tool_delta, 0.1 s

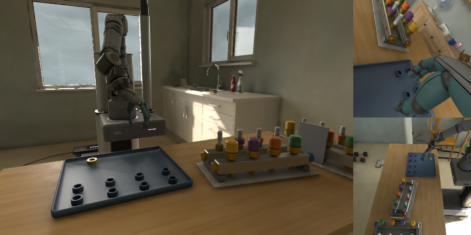R -125 160 649, 1 100 0, 82 -1 -58, 47, tips 12 9 104, 20 69 106, 5 69 106. Base. Camera 307, 0 21 98, 100 0 0

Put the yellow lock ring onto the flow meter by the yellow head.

R461444521501500489501t500500500i500500500m500500500
